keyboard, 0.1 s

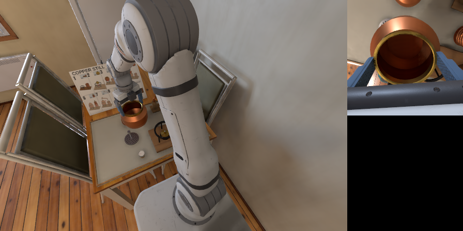R -207 520 491, 0 100 0, 67 0 74, 104. Camera 772, 0 77 64, 100 0 0

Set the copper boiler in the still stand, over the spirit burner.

> d23 f2 s3 x10
